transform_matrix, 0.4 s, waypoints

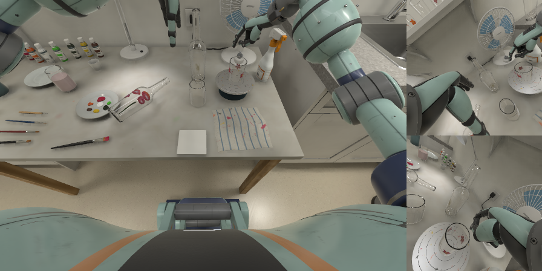R 722 -181 184, 3 1 -100, 79 61 3, 0, tips 32 78 94, 29 110 121, 5 40 64, -10 38 59. L 596 76 301, 0 0 -100, -100 0 0, 96, tips 15 12 123, 21 -106 124, 4 -106 125, -13 -107 122. Camera 118 0 491, 55 0 -83, -1 -100 0
right matrix: -0.609 0.793 0.033 0.722 0.793 0.609 0.012 -0.181 -0.010 0.033 -0.999 0.184; gripper: 0.000; thumb: 0.032 0.078 0.094; index: 0.029 0.110 0.121; middle: 0.005 0.040 0.064; ring: -0.010 0.038 0.059
left matrix: 0.001 -1.000 0.000 0.596 -1.000 -0.001 0.001 0.076 -0.001 0.000 -1.000 0.301; gripper: 0.096; thumb: 0.015 0.012 0.123; index: 0.021 -0.106 0.124; middle: 0.004 -0.106 0.125; ring: -0.013 -0.107 0.122

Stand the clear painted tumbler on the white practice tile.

right matrix: -0.588 0.809 -0.007 0.705 0.809 0.587 -0.009 -0.150 -0.003 -0.011 -1.000 0.187; thumb: 0.033 0.079 0.095; index: 0.029 0.109 0.122
